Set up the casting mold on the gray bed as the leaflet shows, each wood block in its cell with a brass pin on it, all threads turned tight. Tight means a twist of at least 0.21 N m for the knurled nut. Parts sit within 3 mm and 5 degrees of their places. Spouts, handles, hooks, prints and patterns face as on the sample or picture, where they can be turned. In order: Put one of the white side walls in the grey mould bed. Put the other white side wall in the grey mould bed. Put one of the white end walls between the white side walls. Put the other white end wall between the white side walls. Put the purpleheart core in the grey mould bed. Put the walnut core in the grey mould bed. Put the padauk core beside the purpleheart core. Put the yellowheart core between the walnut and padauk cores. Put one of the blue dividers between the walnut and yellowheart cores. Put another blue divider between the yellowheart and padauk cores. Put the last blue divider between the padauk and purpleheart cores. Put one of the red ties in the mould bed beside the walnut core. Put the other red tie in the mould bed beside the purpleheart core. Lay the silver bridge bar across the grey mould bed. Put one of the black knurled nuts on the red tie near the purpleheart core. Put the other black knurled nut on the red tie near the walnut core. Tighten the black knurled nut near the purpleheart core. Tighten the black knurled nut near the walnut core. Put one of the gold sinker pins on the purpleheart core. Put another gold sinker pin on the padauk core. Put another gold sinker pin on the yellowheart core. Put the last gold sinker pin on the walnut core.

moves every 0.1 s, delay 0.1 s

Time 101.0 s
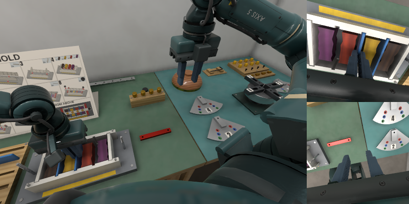C544 R526560335500600500596500528036e594534326 L441602298499600500404499471004e393513251

L500500500
hold
hold
hold
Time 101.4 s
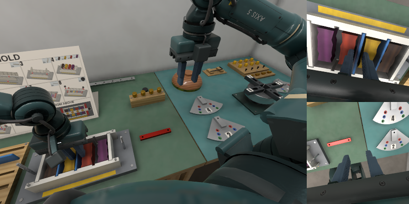C544 R526560335500600500596500528036e594534326 L441602298499600500404499471019e393513251

hold
hold
hold
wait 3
L499493500
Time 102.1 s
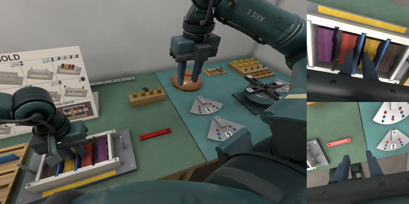C544 R526560335500600500596500528036e594534326 L441602298499600500404499471019e393513251

L497483500500502500500
L488473500500509500500
L477467499500516500500
L461474499500526500500e482496470
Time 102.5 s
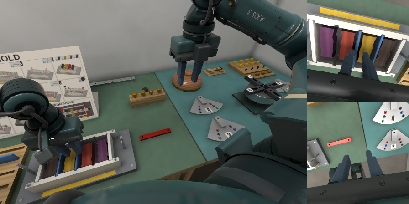C544 R526560335500600500596500528036e594534326 L440597297499600500404499474019e391511248

L448485499500535500506e478506467
L442494499500539500500e478513468
L441499499500541500500e481516471
L442501499500541500500e484516474
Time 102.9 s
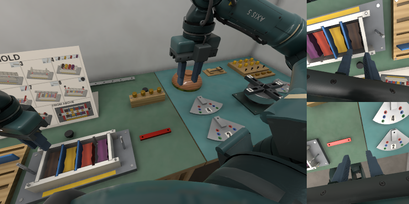C544 R526560335500600500596500528036e594534326 L421588297500600500401500516025e382513234

L441501499500541500500e487515477
L441502499501541501500e490514482
L442506499501541501500e492514485
L450513499500536501500e494515491
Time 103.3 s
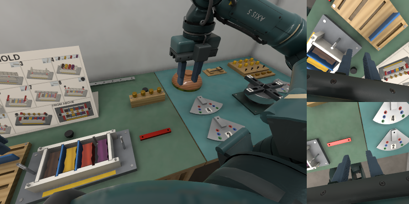C544 R526560335500600500596500528036e594534326 L393588296500600501433500574025e376519224

L461520499500528500500e496514498
L477521500500517500500
L490518501500508501500
L498510501
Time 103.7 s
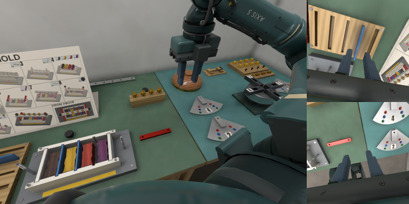C544 R526560335500600500596500528036e594534326 L376595296501600500468500595025e374525222

hold
hold
hold
L500509499
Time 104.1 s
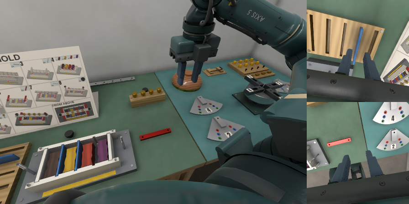C544 R526560335500600500596500528036e594534326 L375598296500600500471500596025e374526223

L500517498
L500520498
L500518499
L501511500
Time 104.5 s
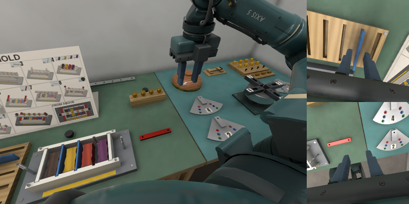C544 R526560335500600500596500528036e594534326 L375605295500600500471500596025e374529223

hold
L500500500
L500500499500500500474
hold
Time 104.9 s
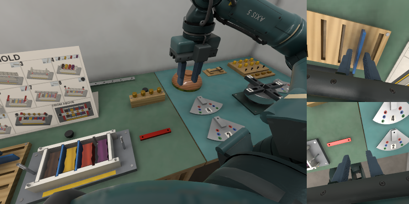C544 R526560335500600500596500528036e594534326 L375607295500600500471500596024e374530223

hold
hold
hold
hold
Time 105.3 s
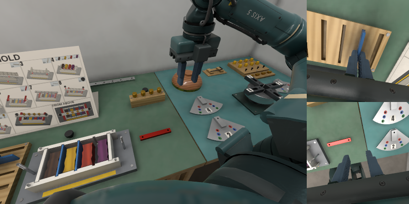C544 R526560335500600500596500528036e594534326 L375607295500600500471500596005e374530223

hold
hold
L500493500
L500484500
L501469501500499500500
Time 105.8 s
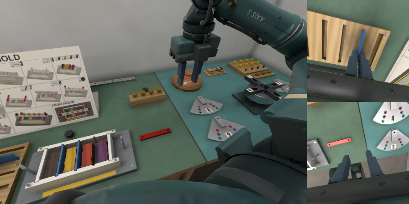C544 R526560335500600500596500528036e594534326 L375605295500600500470500596005e374530223

L504458501500497500500
L516454501500491500500e504478497
L529457502500483500500e506476501
L544467503499474500500e508477506
